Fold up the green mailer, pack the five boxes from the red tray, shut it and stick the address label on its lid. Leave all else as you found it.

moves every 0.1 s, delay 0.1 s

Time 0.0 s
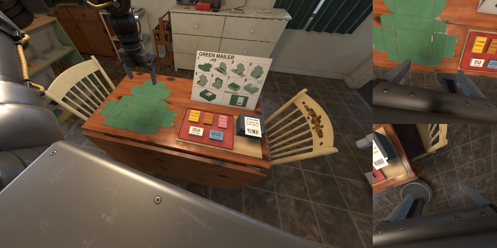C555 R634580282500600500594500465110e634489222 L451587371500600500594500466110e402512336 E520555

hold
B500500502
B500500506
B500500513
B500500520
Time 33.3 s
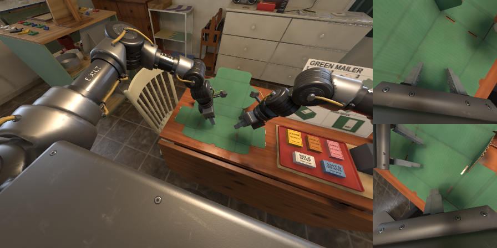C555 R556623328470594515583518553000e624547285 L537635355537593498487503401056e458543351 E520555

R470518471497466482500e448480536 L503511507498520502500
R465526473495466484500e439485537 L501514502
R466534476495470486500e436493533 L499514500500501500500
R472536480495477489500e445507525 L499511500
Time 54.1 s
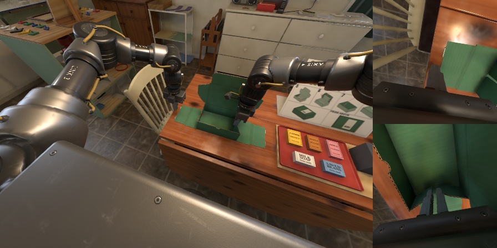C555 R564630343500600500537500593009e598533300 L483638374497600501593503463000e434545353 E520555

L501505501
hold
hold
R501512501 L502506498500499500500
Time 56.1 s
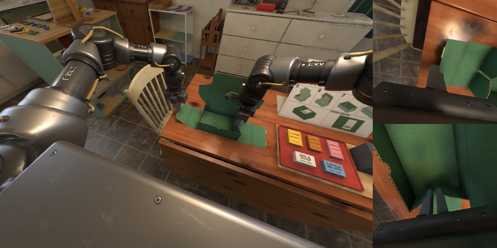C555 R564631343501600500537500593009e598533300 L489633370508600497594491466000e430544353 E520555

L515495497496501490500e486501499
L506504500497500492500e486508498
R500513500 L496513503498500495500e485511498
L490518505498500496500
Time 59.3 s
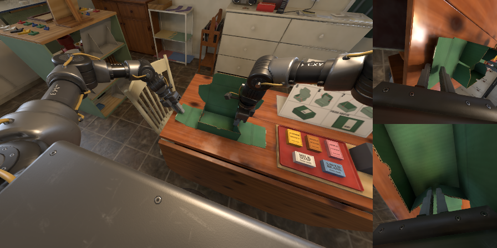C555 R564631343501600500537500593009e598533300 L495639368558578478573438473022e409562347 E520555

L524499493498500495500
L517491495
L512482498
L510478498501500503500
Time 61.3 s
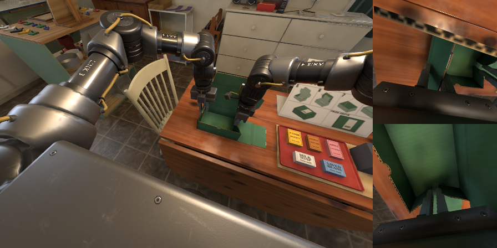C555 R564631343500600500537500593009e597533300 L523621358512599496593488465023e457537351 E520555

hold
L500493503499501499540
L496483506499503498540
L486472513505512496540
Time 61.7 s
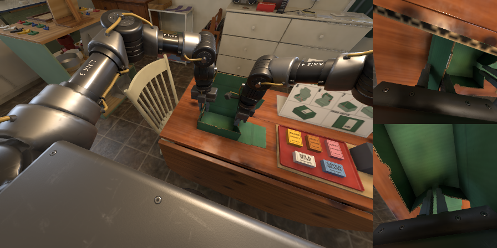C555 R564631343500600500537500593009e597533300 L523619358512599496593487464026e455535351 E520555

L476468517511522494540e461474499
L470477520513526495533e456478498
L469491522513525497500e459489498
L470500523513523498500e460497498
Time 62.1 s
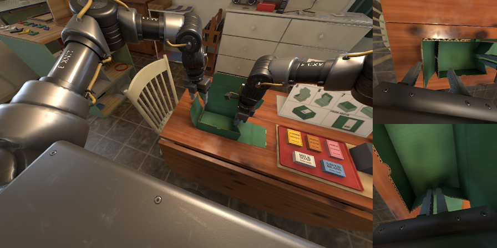C555 R564631343500600500537500593009e598533301 L512608364519598506577489437074e439527351 E520555

L469500523514524498500e457498496
L463501523519531498500
L459502522525537498500
L462509517527537500500
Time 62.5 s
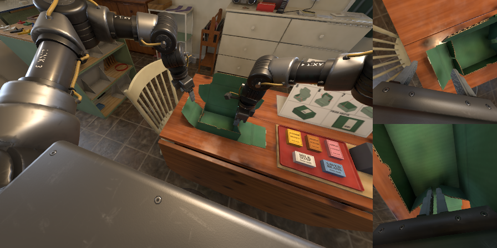C555 R564631343500600500537500593009e597533300 L498608373528594521544506411080e417529348 E520555

L471516512527533502500
L491522505523526503500
L509523498519519503500
L527516491510510502500e519508509
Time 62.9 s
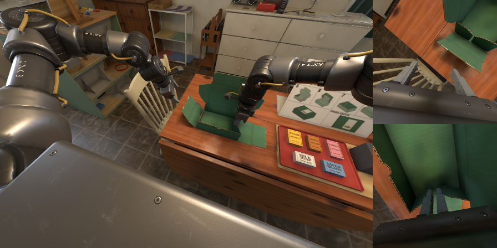C555 R564631343501600500537500593009e598533300 L489614377539584539503541409080e405538345 E520555

L538507487503504501500e537497513
L543495486501501501500e547489513
L541488487501501502500e547482509
L540485487502502503500
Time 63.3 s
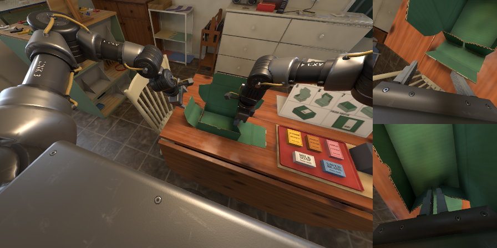C555 R564631343500600500537500593009e598533300 L504615371540582542496547412080e422534350 E520555

L538485488502502504500
L535488489502501505500
L532492490502499505500
L530499490501499504500
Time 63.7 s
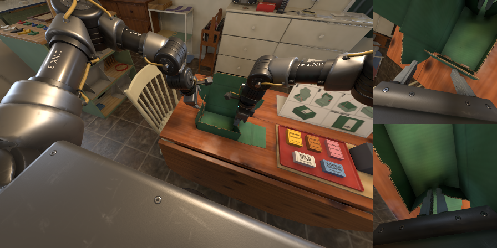C555 R564631343500600500537500593009e598533300 L518609365536583543491549414080e443526350 E520555

L527505492501499504500
L524510493501499503500
L521513494501499502500e532503496
L512516497500499501500
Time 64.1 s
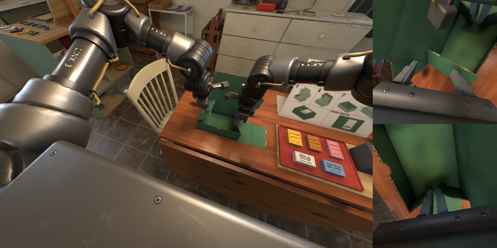C555 R564631343500600500537500593009e598533300 L529611361531583546489551414080e458526349 E520555

L503517500
R501512499 L498517503
L494517504
L494517504
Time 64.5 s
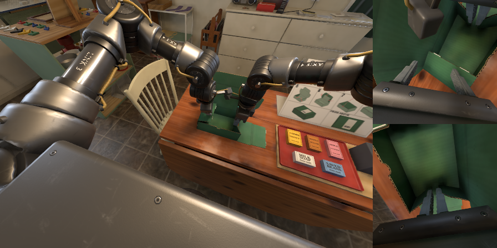C555 R564631343500600500537500593008e598533300 L530617361530584546490551414080e459531350 E520555

L495518504
L497519503500500502500
L498520502500500503500
L501520502501499504500
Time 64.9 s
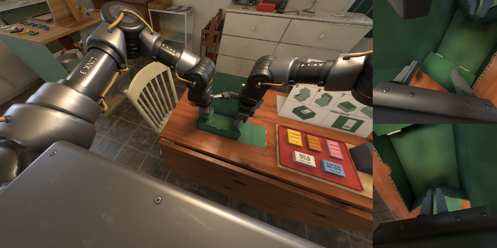C555 R564631343500600500537500593009e598533300 L529623361529584546490551414080e460535351 E520555

L503520501502499504500
L505519500503502505500e517509497
L506519500503505507500e521507495
L505519500504505510500
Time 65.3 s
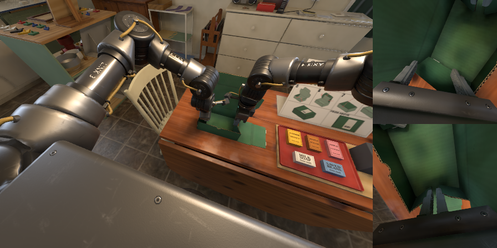C555 R564631343500600500537500593009e598533300 L530630361525584548485552416080e467539349 E520555

L505518500504504512500
L503514501503502509500
R501509500 L501511501
R500494500 L499512501
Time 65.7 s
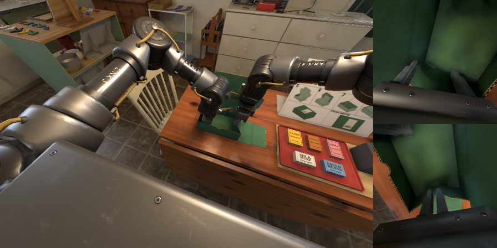C555 R564630343500600500537500593008e597533300 L532635361516585551474553419079e476541346 E520555

R499479500e500482496 L499513501
R500479501500500500500 L499513501
R500491501
hold
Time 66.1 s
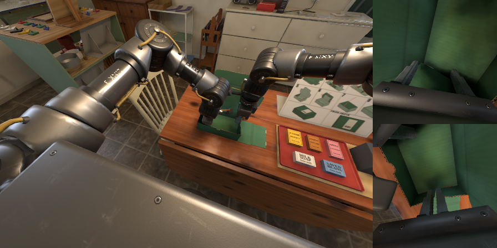C555 R564624343500600500537500593009e598528299 L532636361516585551474553419078e476542347 E520555

hold
hold
hold
R500501502
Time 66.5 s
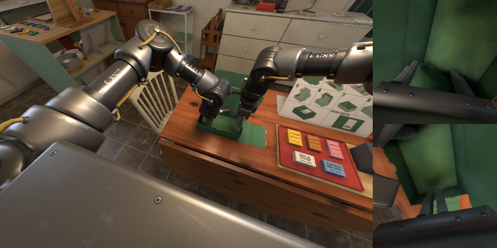C555 R563624342500600500537500593009e597528299 L532636360516585550474553419078e476542346 E520555

hold
hold
hold
R521495496500515501491
R542490491500529503500
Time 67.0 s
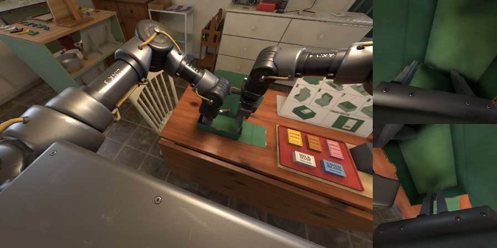C555 R566623342500600500544500590009e600528298 L532636360516585550474553419078e476542346 E520555

R551492489501535503500
R547498490500535502500
R541504492499536501500e531506481
R538509494498536501500e526508483
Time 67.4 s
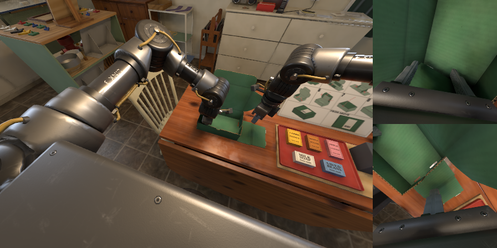C555 R585622337497600501583502556000e617529288 L532636360516585550474553419078e476542346 E520555

R537511494499535501500e523511485
R536512494499535500500e521513486
R533515495499535499500e516513489
R530520496498535497500
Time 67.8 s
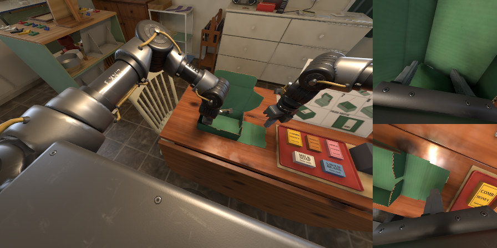C555 R600626334498600502600502508000e626534282 L532636360516585550474553419078e476542347 E520555

R528524496498535496500
R523526497498532496500
R515526498499521497500
R506522501
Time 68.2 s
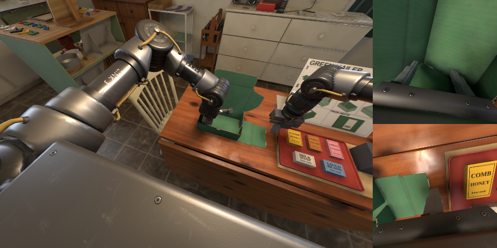C555 R610636332503600499594497465000e628542282 L532636360516585550474553419078e476542346 E520555

R501514502
hold
hold
hold
R498505502 L499512501
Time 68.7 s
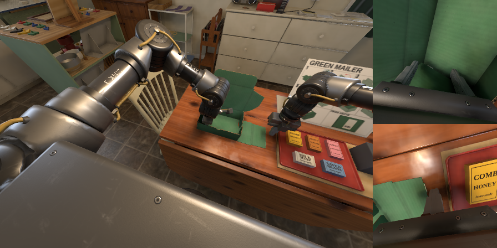C555 R610640332503600499593497465000e628545282 L532636360516585550474553419078e476542346 E520555

R496509502499499500500 L499513501
R495509503
R495507503
R495505504
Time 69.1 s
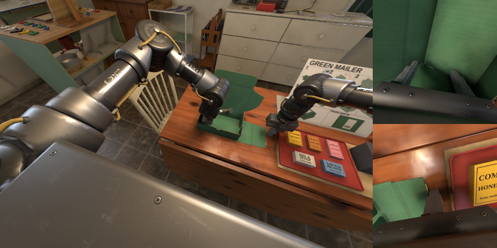C555 R608642333503600499594496465000e627546284 L532636360516585550474553419078e476542346 E520555

R495503504
R494502504
R493501505
R493499504
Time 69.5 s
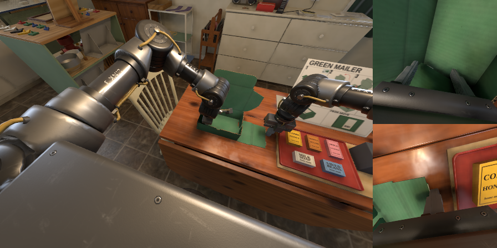C554 R607643333504600498594495465000e625547285 L532636361515585550474553419078e476542347 E520555

R493496504
R493490505501499504500
R492486505502499507500e508489492
R489484506503499509500
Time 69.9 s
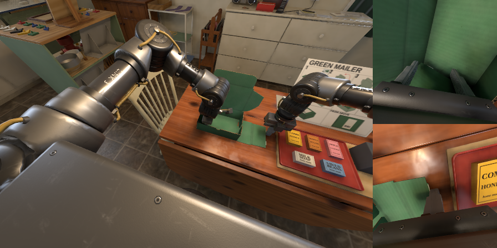C555 R607640333503600499594497465000e627544284 L532636361515585550474553419078e476542347 E520555

R488485506503499509500
R486487507503499509500
R484489507504500510500
R483492508504500511500
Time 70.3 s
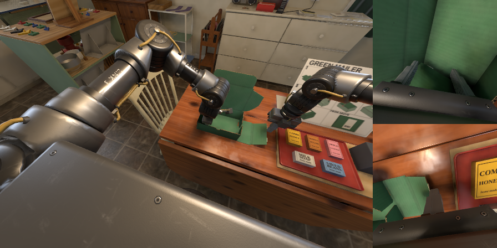C554 R604633334492600503593508465000e631541280 L532636361515585551474553419078e476542347 E520555

R485497507503499511500
R493505504502499508500
R505512500502499505500
R512515497501500504500 L500513501
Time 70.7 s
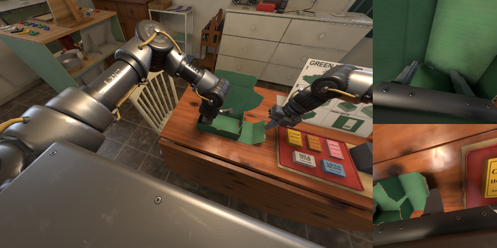C555 R601632335481598507592520466000e635544276 L532636360516585550474553419078e476542346 E520555

R515515496501500505500
R514510496502500506500
R512504497503500507500
R502494501503500510500
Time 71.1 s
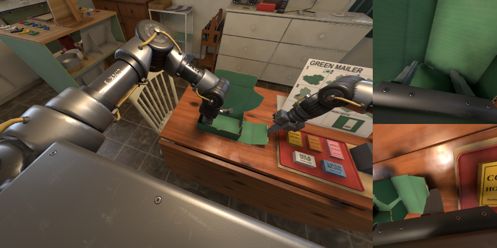C555 R607636333474596510590528467000e640548270 L532636360516585550474553419078e476542346 E520555

R493486504504500511500
R493489504503500508500
hold
R500501502
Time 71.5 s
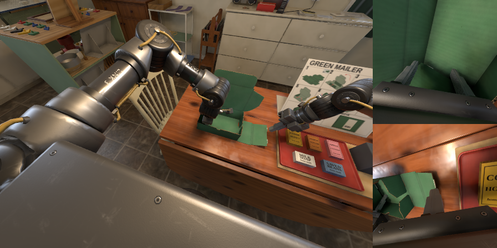C555 R605632334462591514586540468000e642549266 L532636361515585550474553419078e476542347 E520555

hold
R500501502 L500513501
R499501503 L499513501
R499504503500500502522
R498509504501499505500
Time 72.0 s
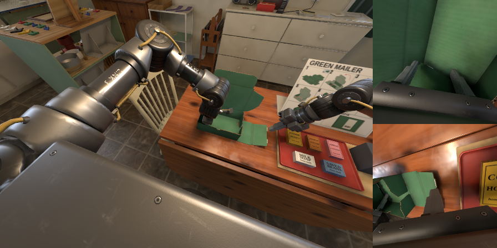C555 R605632334462591514586541468000e642549266 L532636360516585550474553419078e476542347 E520555

R498513504502499508500
R498514504503500509500
R499514502503501508500
R500514501502500506500e502510495
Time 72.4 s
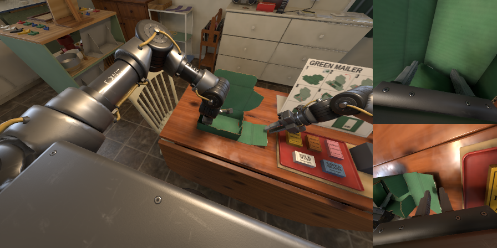C555 R604636335452586517581551470022e643555264 L532636360516585550474553419078e476542346 E520555

R496510503502500506500
R489505506502500506500
R483502508502500507500
R479501509502500507500
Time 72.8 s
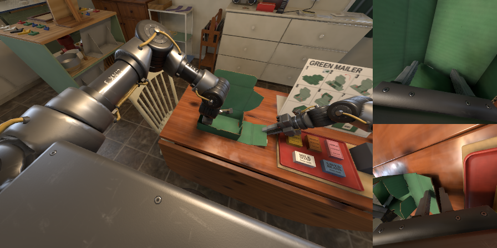C555 R601639336445581520576559472022e643559264 L532636360516585550474553419078e476542347 E520555

R477500510502500506500
R476500510502500505500
R481494509502500504500
R488486506
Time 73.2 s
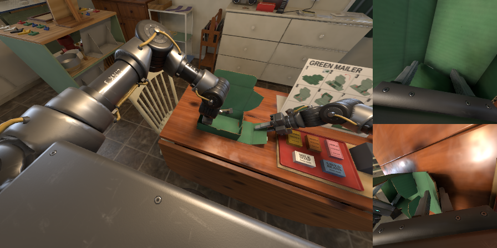C555 R592639339438575522571566474022e642562265 L532636360516585550474553419078e476542347 E520555

R490481505499500499500
R488478506498500496500e497482508
R484479508497500493500e492479513
R481482509496499489500e486477521
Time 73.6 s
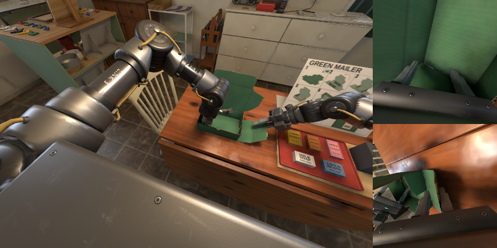C554 R587630341441578522573563473022e640556268 L532636361515585550474553419078e476542347 E520555

R481485509494499485500e481473528
R480487509493500483500e473471533
R481490509494500484500e471473531
R484494508495500487500e474481526
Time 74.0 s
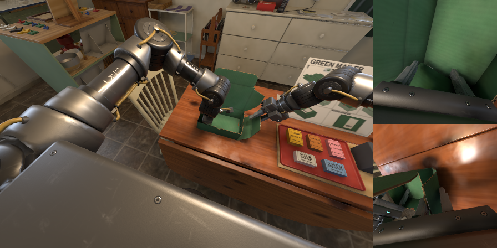C555 R580623344459590515584544469022e631545280 L532636360516585550474553419078e476542346 E520555

R488499506496500489500e476486521
R489499506496500490500e477488519
R490500505496500490500e475490519
R489500505496500491500e473490519
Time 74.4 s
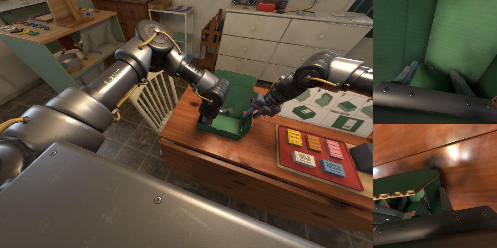C555 R574622346474596510590528467022e620540288 L532636361516585550474553419078e476542347 E520555

R490501505496500491500
R491502505496500490500
R493502504497500492500
hold
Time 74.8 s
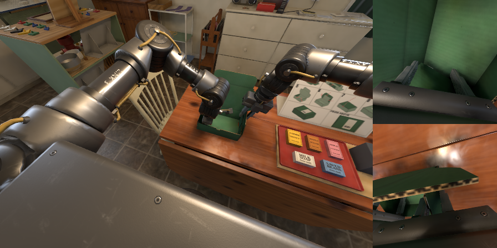C555 R570622347487599504593514466023e610536295 L532636360516585550474553419078e476542347 E520555

R499501502
hold
hold
R502492502500500501540
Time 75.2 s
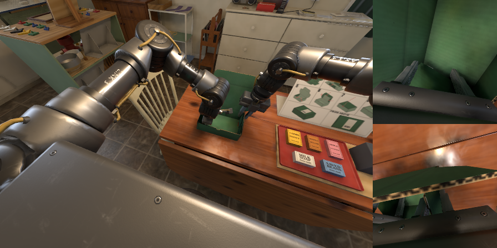C555 R570622347489599504593512466023e609536295 L532636360515585550474553419078e476542347 E520555

R507481500501498502540
R517470494507488500540
R526466489512477497540
R532476487513473495537
